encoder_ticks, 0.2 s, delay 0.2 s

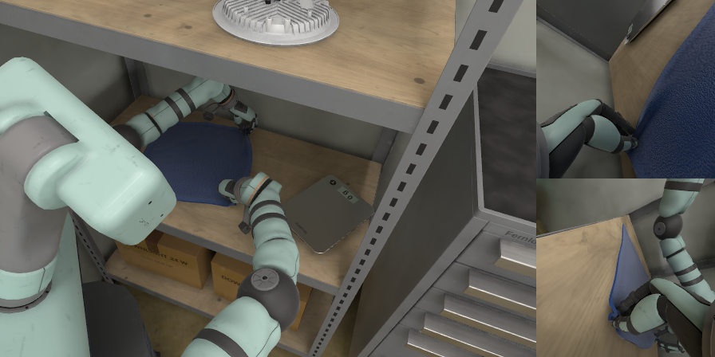R joints 116 0 -95 49 -55 37 87, 529 293 14, 27 30 -91, -56 82 11, 2, tips 12 29 105, 18 45 106, 3 42 106. L joints 49 55 17 65 86 -86 -25, 661 533 15, 8 16 -98, -87 49 1, 3, tips 12 -31 105, 17 -47 106, 3 -46 106. Torso joints 27. Camera 325 -264 752, 32 59 -74, 91 -42 6
3362,2050,969,2606,1426,2467,3034,2,12,29,105,18,45,106,3,42,106,2604,2674,2243,2791,3030,1069,1760,3,12,-31,105,17,-47,106,3,-46,106,27

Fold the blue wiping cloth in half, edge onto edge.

3365,2047,967,2606,1425,2467,3038,0,13,40,102,17,37,103,3,36,104,2602,2677,2245,2792,3034,1065,1761,0,13,-41,103,18,-39,104,3,-40,105,27
